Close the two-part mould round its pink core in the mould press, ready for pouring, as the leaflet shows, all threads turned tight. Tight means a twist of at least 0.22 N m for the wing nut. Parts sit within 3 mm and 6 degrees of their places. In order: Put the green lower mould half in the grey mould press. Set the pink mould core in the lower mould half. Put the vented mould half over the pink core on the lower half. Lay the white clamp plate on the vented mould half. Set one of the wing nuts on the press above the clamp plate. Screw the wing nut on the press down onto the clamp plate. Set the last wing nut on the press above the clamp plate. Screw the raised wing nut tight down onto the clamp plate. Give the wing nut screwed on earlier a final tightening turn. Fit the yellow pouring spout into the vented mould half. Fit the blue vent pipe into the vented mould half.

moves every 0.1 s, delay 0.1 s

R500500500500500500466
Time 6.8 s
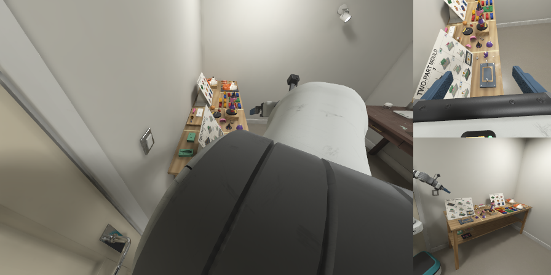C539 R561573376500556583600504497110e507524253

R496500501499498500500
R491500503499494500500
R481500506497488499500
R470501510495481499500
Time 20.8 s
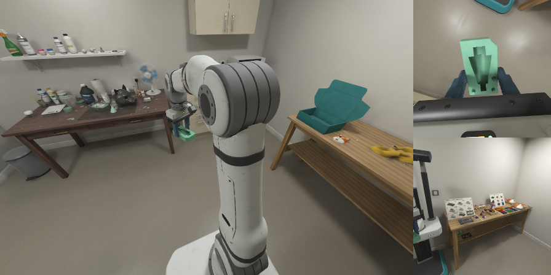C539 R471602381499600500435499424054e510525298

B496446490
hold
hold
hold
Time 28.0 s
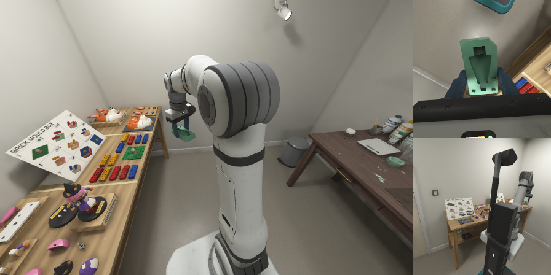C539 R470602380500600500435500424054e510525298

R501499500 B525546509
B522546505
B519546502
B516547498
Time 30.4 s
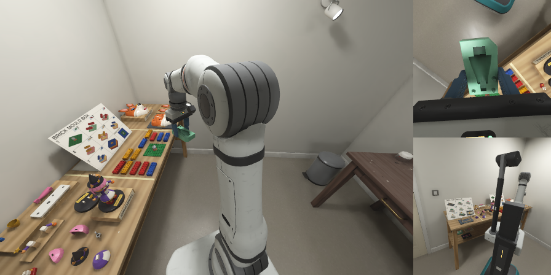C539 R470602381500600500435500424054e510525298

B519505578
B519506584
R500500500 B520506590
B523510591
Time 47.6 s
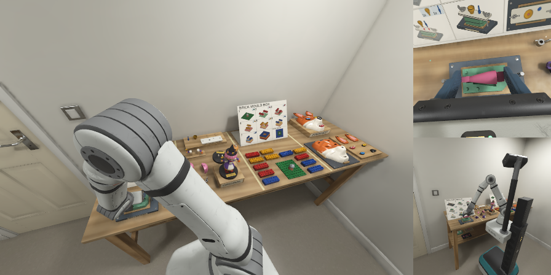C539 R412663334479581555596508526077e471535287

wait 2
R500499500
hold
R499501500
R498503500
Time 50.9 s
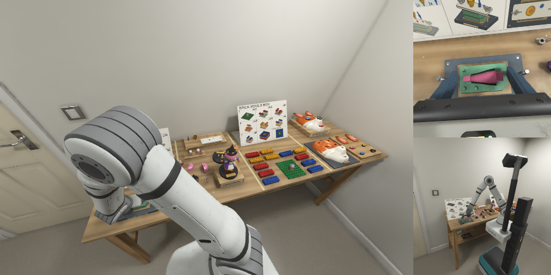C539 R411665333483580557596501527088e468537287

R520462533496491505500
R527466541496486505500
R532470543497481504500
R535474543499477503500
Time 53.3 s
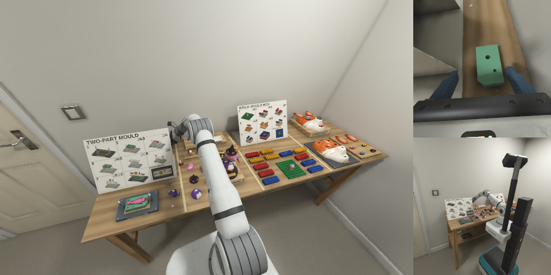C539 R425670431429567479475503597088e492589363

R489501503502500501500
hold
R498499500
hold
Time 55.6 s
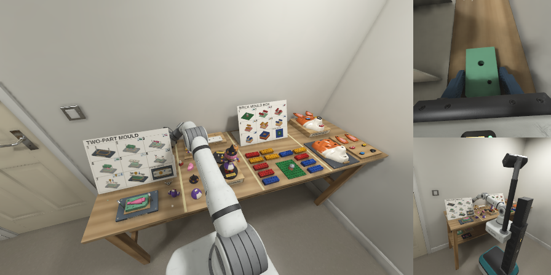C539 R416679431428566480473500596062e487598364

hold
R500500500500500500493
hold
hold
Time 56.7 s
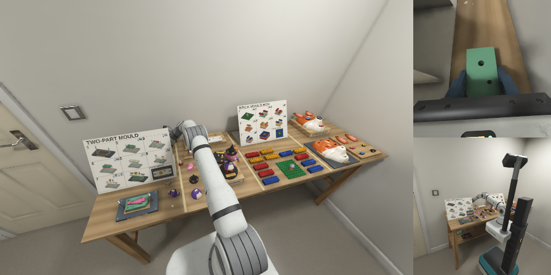C539 R416675431428566480473500596054e488596364

R493443499
R493437497
R493436494
R494436491
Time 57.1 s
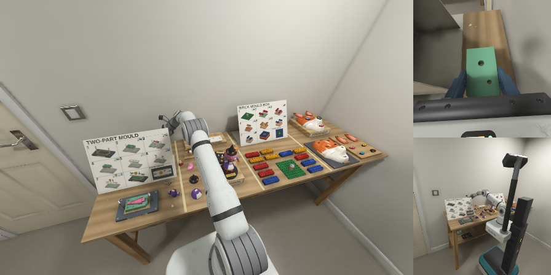C539 R414653431428567480474500596054e488584360

R494436488
R495437484
R495440478
R496443470
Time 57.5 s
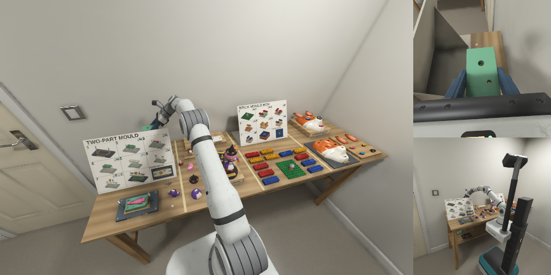C539 R411627426428567480474500596054e488570353

R497451461
R498462451
R500479443
R501495438
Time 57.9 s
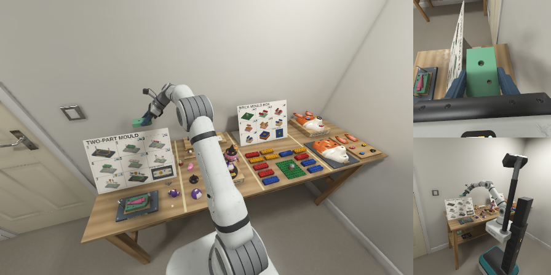C539 R410607411428566481474500597054e491552339

R502510438
R502520439
R502528442
R503533445
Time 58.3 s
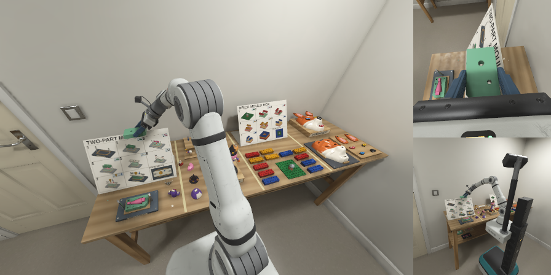C539 R410609386428566481474500597054e495537320

R503537447499500499500
R503539449
R503540451500500500500
R503542452
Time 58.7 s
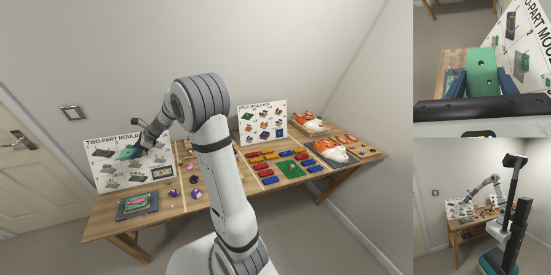C539 R410624363428566480474500597054e496532311

R503544454
R503546455
R502546458
R502544460500500499500
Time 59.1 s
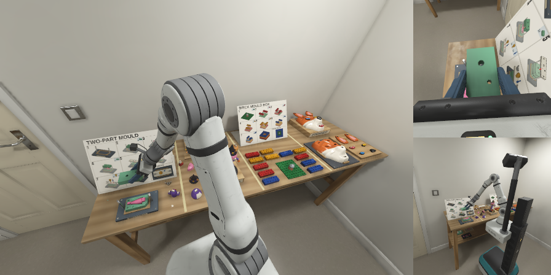C539 R411642344427566480474500596054e492532309

R502541470
R502535486
R501525498
R500514501
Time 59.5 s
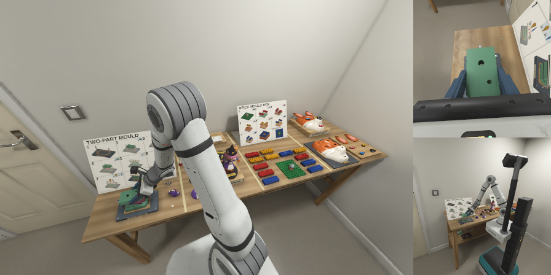C539 R412660332428566480474500596054e483537313

R500505500
hold
hold
R501501500
R502502500499500501500
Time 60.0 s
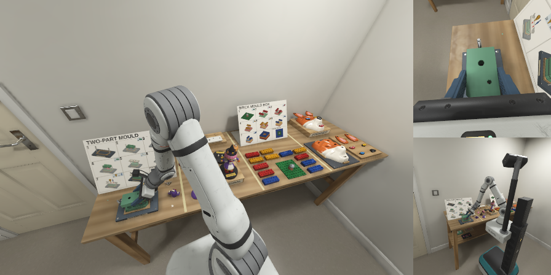C539 R412664332428566480474500596054e481540315

R502505500
R502508500
R501510500500499500500
R501510500
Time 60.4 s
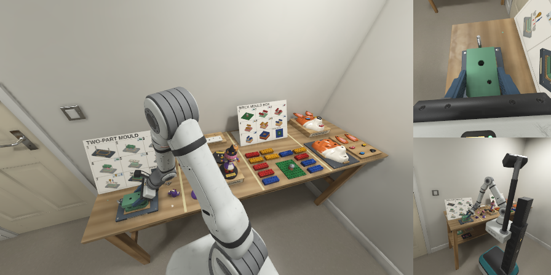C539 R412666332427566480474501596054e480541317

R500508500
R499506500
hold
hold
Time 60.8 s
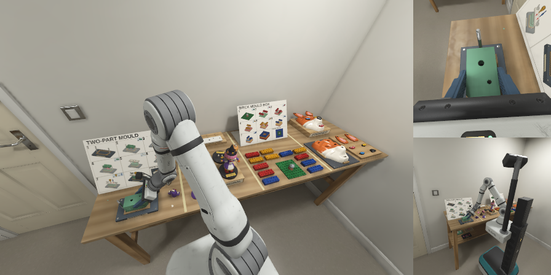C539 R412669332427565479473501596054e478544319

hold
R500501500500500500515
hold
hold
hold
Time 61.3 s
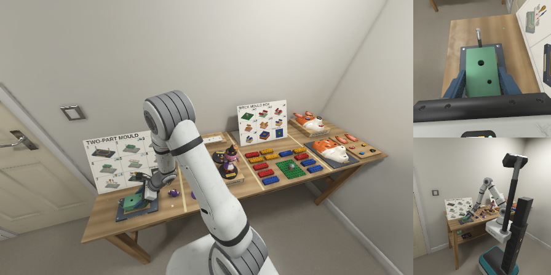C539 R412669332427565479473501596062e478544319

hold
hold
R500498500
R500495500
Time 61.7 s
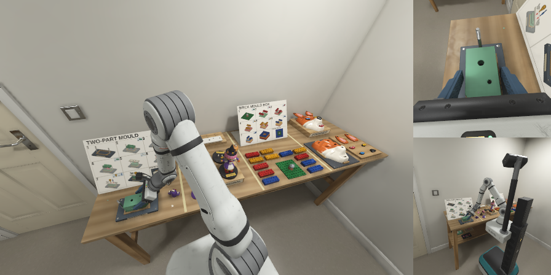C539 R412669332427565479473501596070e478544319

R503488500
R506478501500499500500
R512470506500495500500
R521466514500487500500
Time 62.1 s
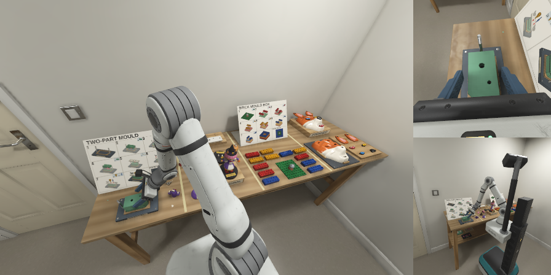C539 R414663332428565478472501596070e481540317

R531468524501480501500
R540474532502475501500
R545480536503472502500
R547485538504469502500
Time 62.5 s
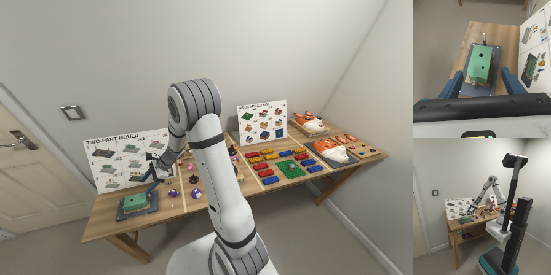C539 R428651343436566460445498584070e492536318

R546489538504468503500
R544493538503467503500
R542495537502467504500
R540497536502468504500
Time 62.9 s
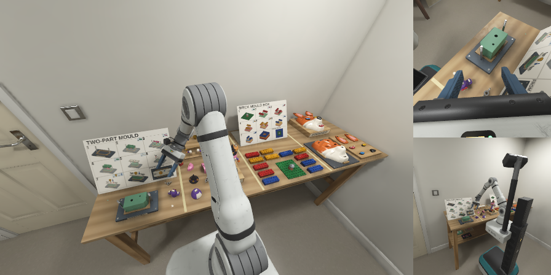C539 R447646358457566439414492551070e497542330

R539498535501468503500
R537500534501468503500
R535501534501468502500
R534502533500468502500
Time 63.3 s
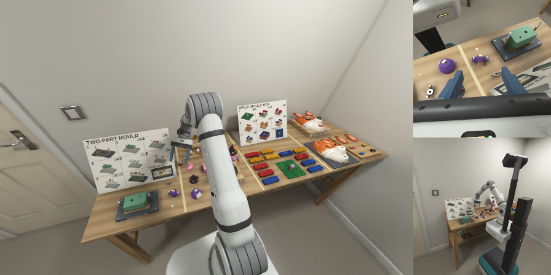C539 R463646373485567427401487509070e497552341

R532503533500468501500
R531504534500468500500
R530505534500468500500
R530506534500468500500
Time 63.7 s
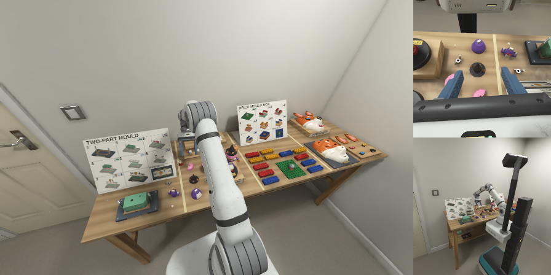C539 R477646387518567428407487466070e494563350

R528507534501468499500
R527508535502468499500
R526509537502468498500
R525510539502468498500
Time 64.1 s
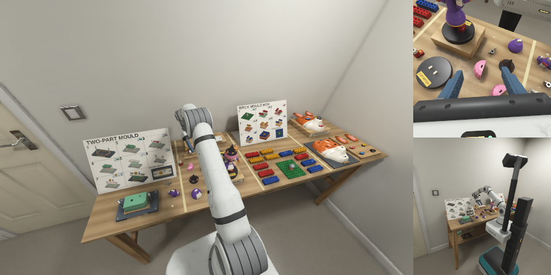C539 R489649402548567444431490429070e491571354

R523513540503468499500
R521514541503468499500
R519516544504469499500
R517519548504469499500
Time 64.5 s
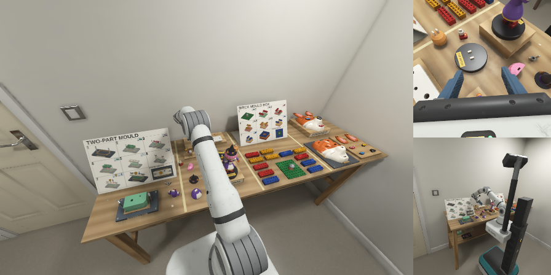C539 R499653419569567472467494406070e489574356

R515521551503468500500
R514524554503468501500
R512524552503472501500
R510521544502479501500
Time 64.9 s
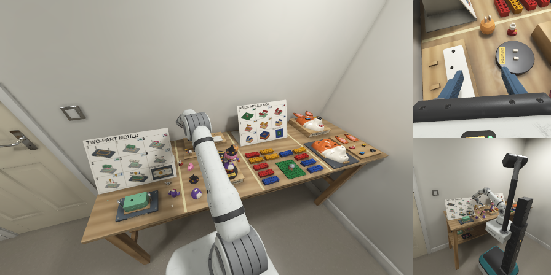C539 R506662440574567506510499400070e490578358

R506515532501486501500
R503510518500493500500
R501506508500497500500
hold
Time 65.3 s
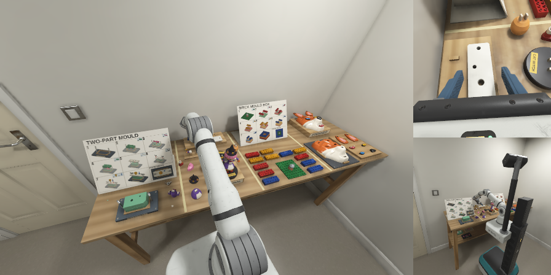C539 R508667451572567519525500403070e492584361

hold
hold
hold
R502502501
R504505502501500499500
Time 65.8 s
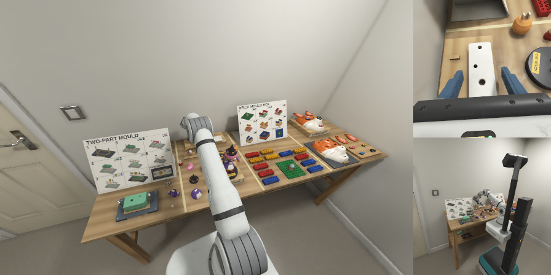C539 R508667452571568519526500404070e492584361

R505509503
R505511502
R505510501
R503506501
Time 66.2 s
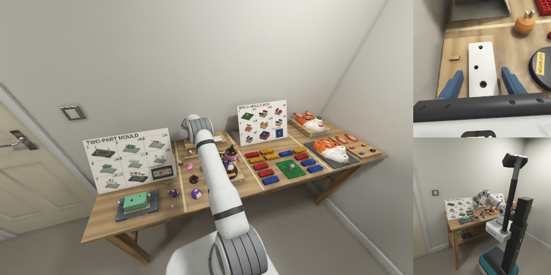C539 R510670453572567520526501404070e493587362

hold
R500500500
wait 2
R500500500501500500470
hold
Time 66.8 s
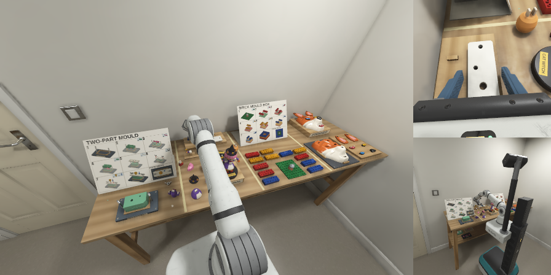C539 R511672453572567520526501404070e493588363

hold
hold
hold
hold
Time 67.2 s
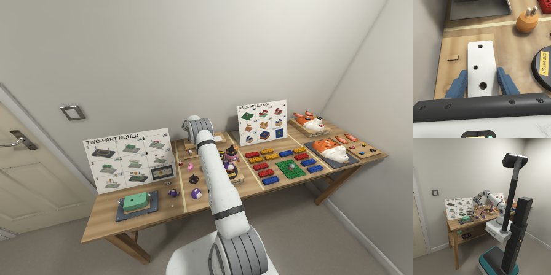C539 R511672453572567521526501404053e493587363

hold
R500497500
R500493499
R501486493
R501478485
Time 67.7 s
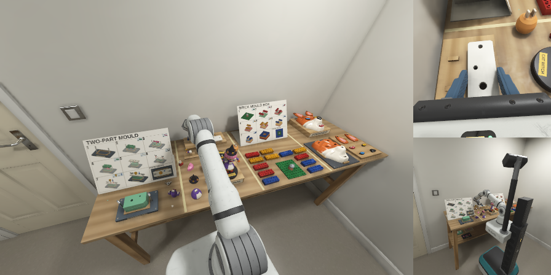C539 R511671453572567521526501404053e493587363

R502468471
R502462459
R500461449
R497463444
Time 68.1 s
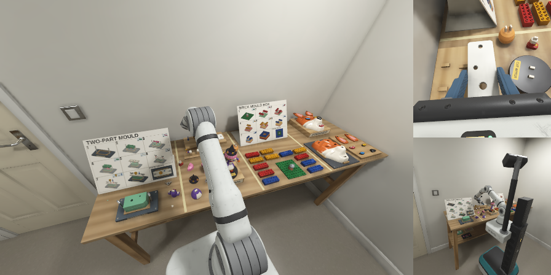C539 R511657440572567521527502404053e494570355

R490469441
R483475439
R475484440499500500500
R468491442
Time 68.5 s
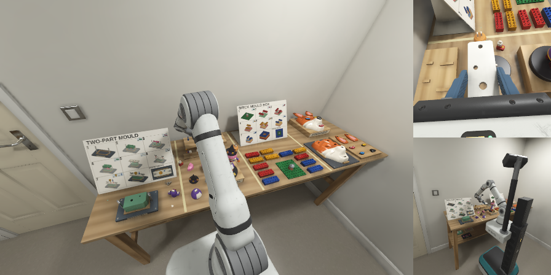C539 R506646416571567522527502404053e494550338

R462497445
R457501448499501500500
R454503451
R452505452
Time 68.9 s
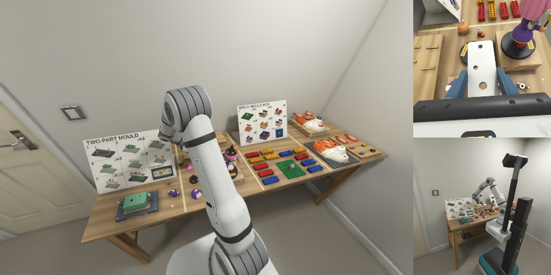C539 R490645394571567521527502404053e488542325

R450506454499501500500
R449507455
R448506457
R447506457499501500500
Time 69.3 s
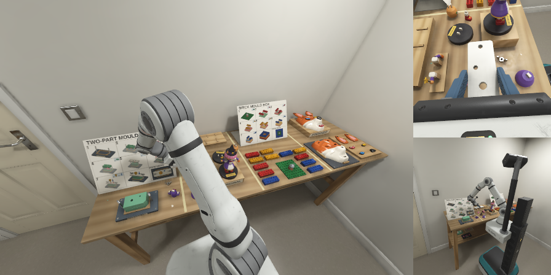C539 R469647375571567521527501404053e477543317

R447505458
R446505458
R446504458499500500500
R446503458
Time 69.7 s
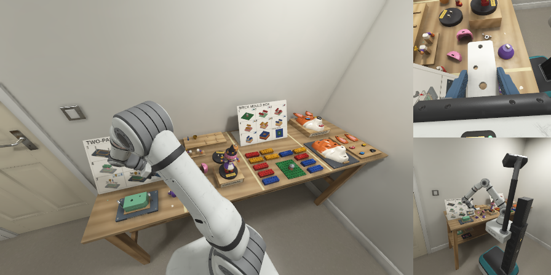C539 R447649358571567520526501404053e466546310

R446502459
R446501459
R447499459
R452500462499501500500
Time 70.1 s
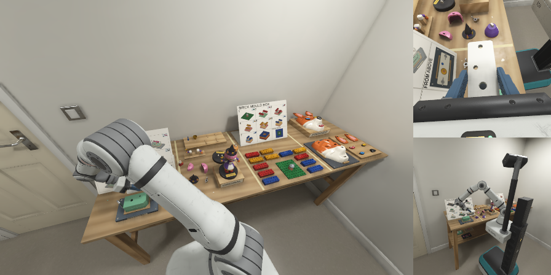C539 R426649341571567520527500404053e454553302

R468509475
R484517488
R495517496
R498510499
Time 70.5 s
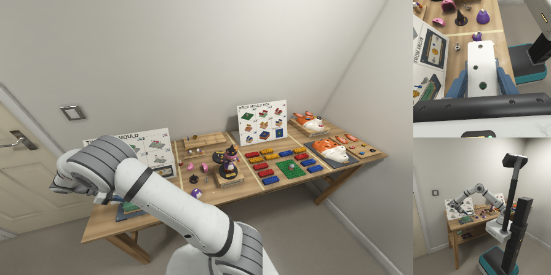C539 R414653332572567519526499403053e446560297

R500504500
hold
hold
hold
R500501501501499500500
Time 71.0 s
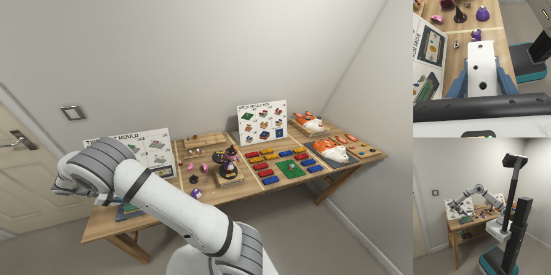C539 R414655332572567519526499403053e445561297

R501503501
R501507501501500500500
R501510501501500500500
R500511501
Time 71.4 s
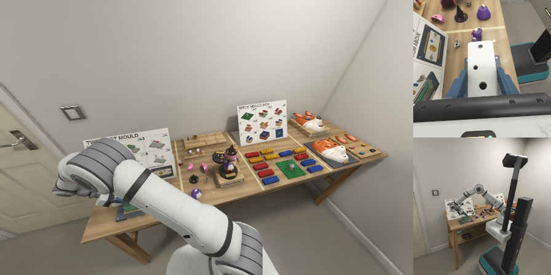C539 R414657332571567520526501404053e444562297

R500511500
R500511500
R500511500
R500509500
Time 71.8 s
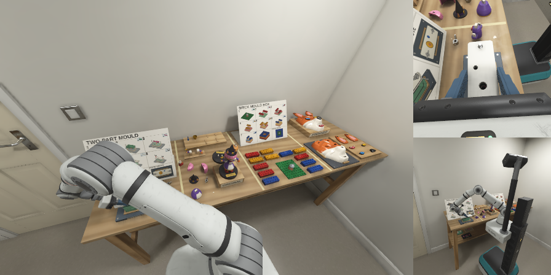C539 R414662333572567520526501404053e442564298

R500505500
R500502500
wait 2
R500501500500500500511
hold
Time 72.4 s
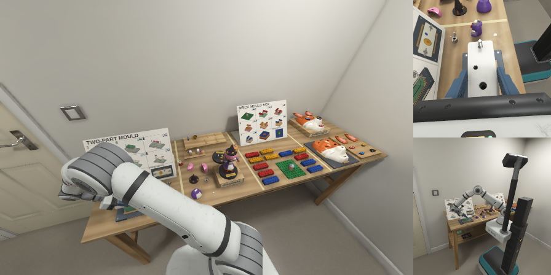C539 R414664333571567520527501404053e442566298

hold
hold
hold
hold
R500498499
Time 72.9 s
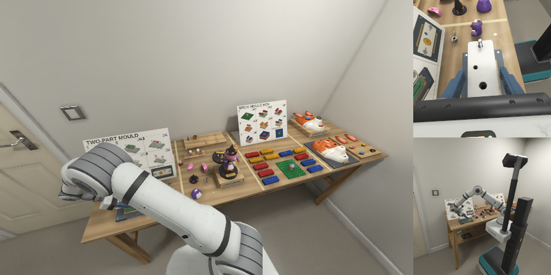C539 R414664333571567520527501404064e441566298

R499496499
R499492503500500501500
R501488510499501503500
R508484520497502508500
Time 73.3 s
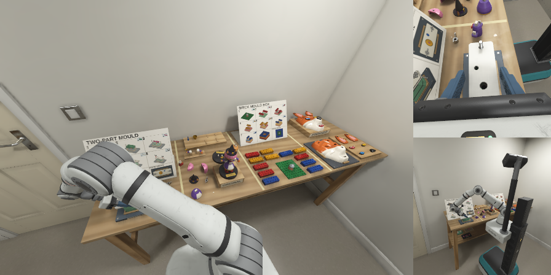C539 R414661334570568520526501403064e443564299

R515482530495503514500
R523485537493504519500
R529490540492505523500
R533500537493505526500
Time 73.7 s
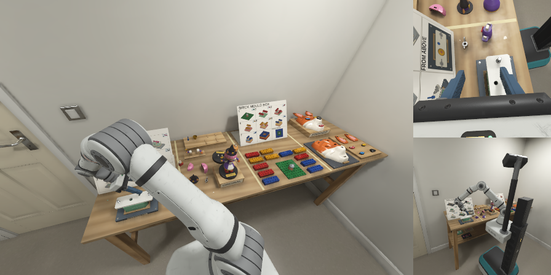C539 R421656346555583511522498402064e454554304

R537510532494503527500
R538521525496501526500
R536529519497501525500
R529532513498500522500
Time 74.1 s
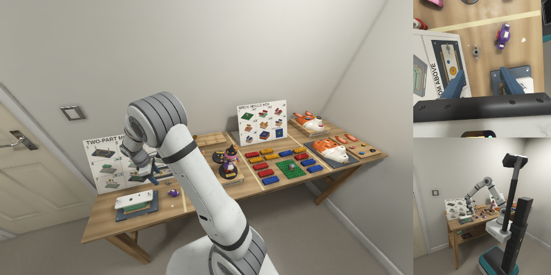C539 R436662359521598502519498402064e474542311

R521531509499500516500
R512524505500500510500
R504515502500500505500
R501507501
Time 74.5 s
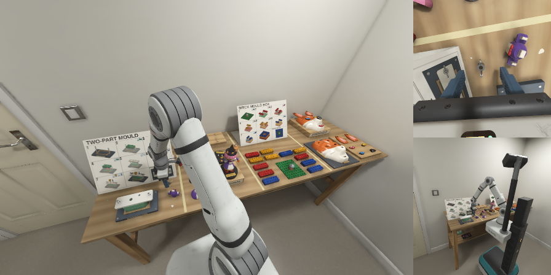C539 R444673362501600500519500402064e482541317

R500503500
hold
hold
hold
R499503500500500500474
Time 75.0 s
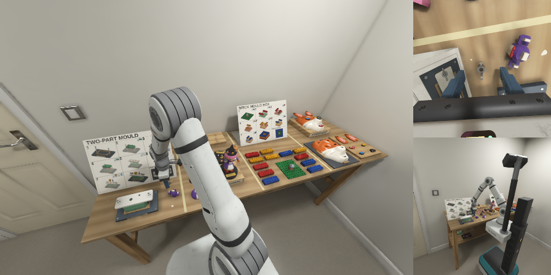C539 R444674362500600500519500402064e481541319

R498508501
R499513501501501500500
R499515501
R500512500
